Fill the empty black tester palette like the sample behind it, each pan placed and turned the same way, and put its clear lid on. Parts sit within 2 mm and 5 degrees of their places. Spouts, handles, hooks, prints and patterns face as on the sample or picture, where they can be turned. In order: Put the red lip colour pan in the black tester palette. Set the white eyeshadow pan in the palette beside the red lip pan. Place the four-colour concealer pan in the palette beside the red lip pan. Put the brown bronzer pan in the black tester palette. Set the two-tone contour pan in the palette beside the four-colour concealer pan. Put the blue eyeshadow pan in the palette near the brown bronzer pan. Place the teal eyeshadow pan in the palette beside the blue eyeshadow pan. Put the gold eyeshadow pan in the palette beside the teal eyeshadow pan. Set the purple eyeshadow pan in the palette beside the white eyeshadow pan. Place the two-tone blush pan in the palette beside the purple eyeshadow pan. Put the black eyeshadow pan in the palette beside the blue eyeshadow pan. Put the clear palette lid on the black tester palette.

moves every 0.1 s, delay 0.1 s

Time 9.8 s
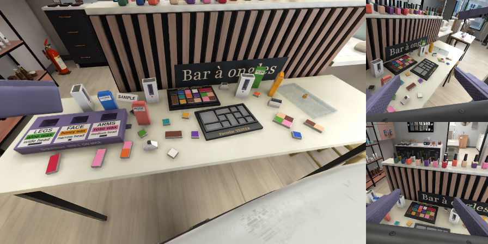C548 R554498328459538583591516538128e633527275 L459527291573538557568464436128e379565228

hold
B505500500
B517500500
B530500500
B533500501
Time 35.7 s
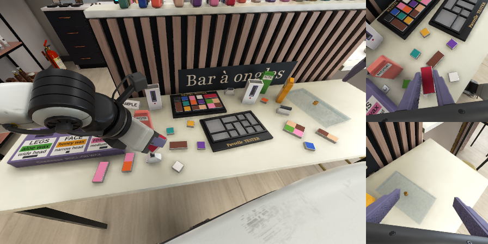C548 R656564351543579544572500431128e632560264 L484588314528589537580500439028e393526262

L550499514500517499500e535503526
L550500514500517499500e538501524
L550500513501517499500
L550501513501517499500
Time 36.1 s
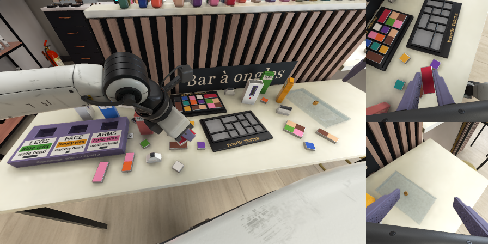C548 R656564351543579544572500431128e632560264 L506587320537588528561500421028e409527274

L549503513500517500500
L548505513500517500500
L544508511501515499500
L537511510501513499500
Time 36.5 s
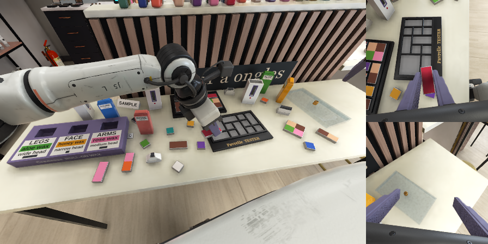C548 R656564351543579544572500431128e632560264 L528589326543589517538499408028e429531282

L525514507501511499500
L514515504501508499500
L505510502
L501503501500501500500
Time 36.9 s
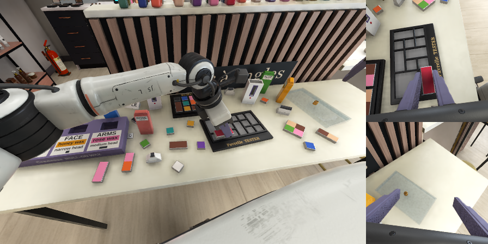C548 R656564351543579544572500431128e632560264 L538595328546588511524500403028e441536284

hold
hold
L497505503500499500500
L495510506
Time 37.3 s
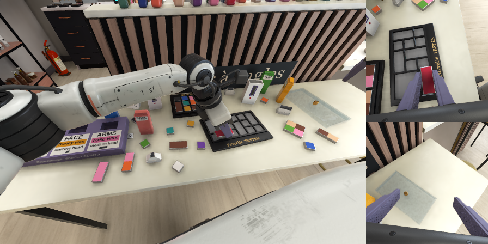C548 R656564351543579544572500431128e632560264 L538595329546588511524500403028e442537284

L497511504500499500500
L499508501
L500506500
L500505501
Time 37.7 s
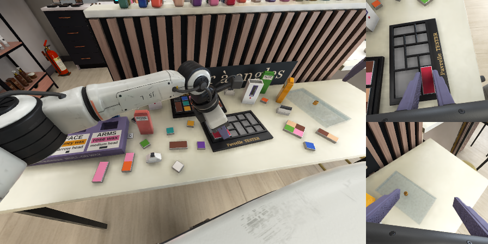C548 R656564351543579544572500431128e632560264 L537600330546588512525500403028e441539284

hold
L500501500500500500510
L500500500500500500507
hold
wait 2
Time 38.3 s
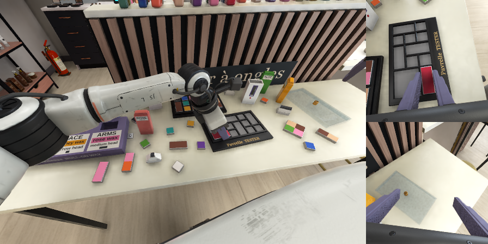C548 R656564351543579544572500431128e632560264 L537601330546588512525500403028e441540284

hold
hold
hold
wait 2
L499494499500499500500
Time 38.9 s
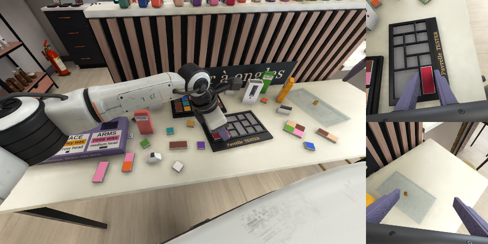C548 R656564351543579544572500431128e632560264 L537601330546588512525500403035e442540284

L497487498500497500506
L489483493501493499500
L481483486501488497500
L471488480501484496500
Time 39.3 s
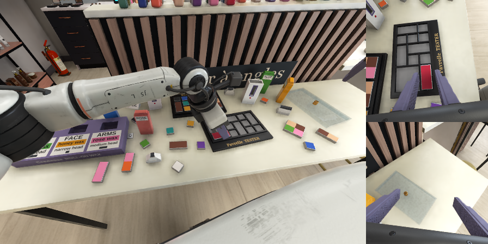C548 R656564351543579544572500431128e631560264 L533595328546587517533501406041e437537284

L465494475501483496500
L463498473502482496500
L463499473502482497500
L463501472502482497500
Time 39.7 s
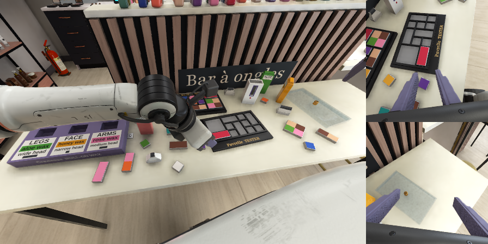C548 R657564351543579544572500431128e632560264 L518592317545584532557501418041e418532279

L463501473502482497500
L465502475502483497500
L470503478502484498500
L478507484501488499500
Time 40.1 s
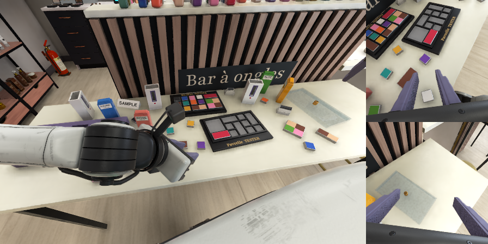C548 R657564351543579544572500431128e632560264 L503593305539580546576500435041e403532271

L486509490501492499500
L493506495500495499500
hold
hold
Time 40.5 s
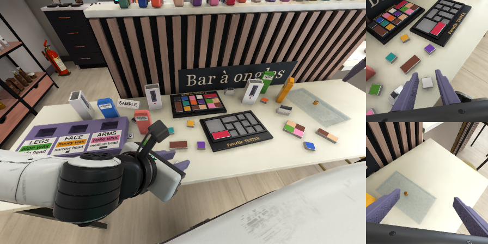C548 R657564351543579544572500431128e632560264 L498595301535578551583499444041e400536268

hold
L498508502500500501500
L497516503
L498517502e500509499
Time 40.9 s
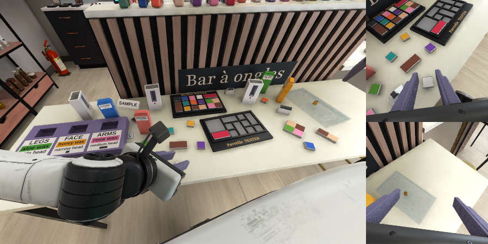C548 R656564351543579544572500431128e632560264 L497597302534579551583500444041e400537268

L500514500e500506500
L500510499
L500506500
hold
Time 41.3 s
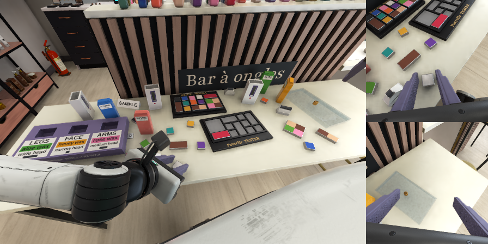C548 R656564351543579544572500431128e632560264 L497603302534579551583500444041e400541268

L500501500
L500500500500500500483
L500500500
hold
hold
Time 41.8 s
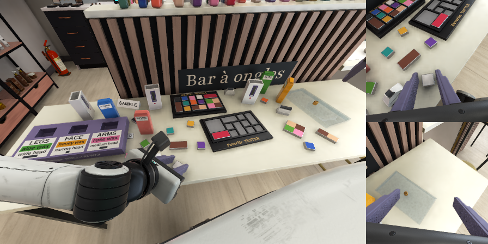C548 R656564351543579544572500431128e632560264 L497604302534579551583500444033e400541268

hold
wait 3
L500494500
L502486501500502500500
L509479505500506500500
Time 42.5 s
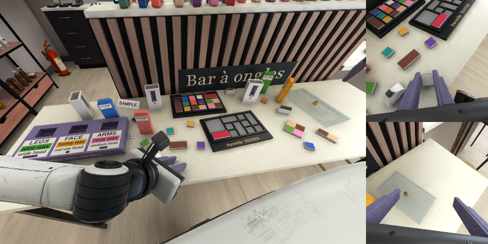C548 R657564351543579544572500431128e632560264 L497603302534579551583500444028e400541268

L518476510500510500500
L530481517500513500500e516482511
L539488522500515500500e525486516
L543495525500516500500
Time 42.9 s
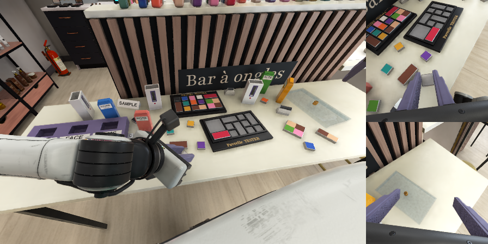C548 R657564351543579544572500431128e632560264 L505594306541579546574500433028e403533271

L543499526500516500500
L543500525500516499500
L543500525501516499500
L543500525501515499500
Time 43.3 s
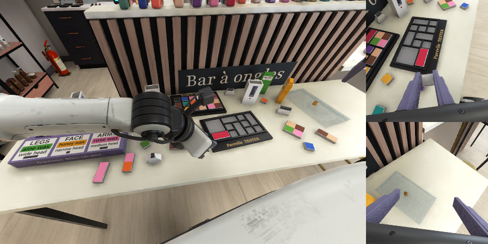C548 R656564351543579544572500431128e632560264 L524593318550580534556500417028e417533279

L542501525500515499500
L538503523500514500500
L534504520501513500500
L525507514501510500500
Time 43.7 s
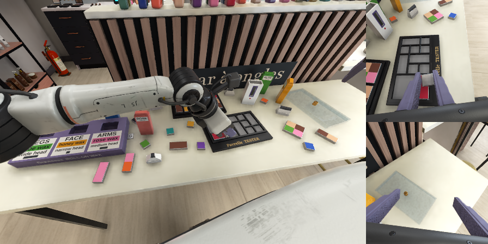C548 R656564351543579544572500431128e631560264 L542593329557579521536499407028e435537284

L516509509501506500500
L507507505500503500500
hold
hold
